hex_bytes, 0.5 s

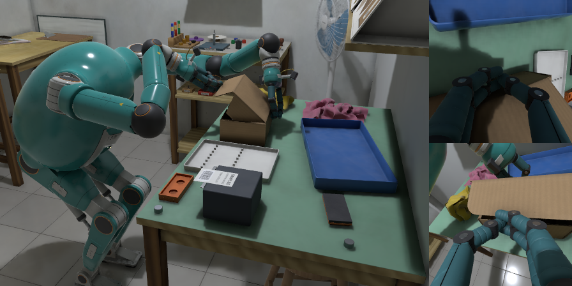R 12 406 1289, 87 50 8, 0 16 -99, 0, tips 0 1 142, 12 0 145, -12 3 144. L 201 481 1225, 8 84 -54, -36 -48 -80, 0, tips 0 4 145, 12 -5 146, -12 -5 146. Base. Camera 548, 0 43 90, 100 -1 0

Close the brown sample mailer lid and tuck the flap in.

7BE8348AA84F7E27CEFF18008008008008008008008008007FB8856F282AA338DDFFF800800800800800800800800800800800800
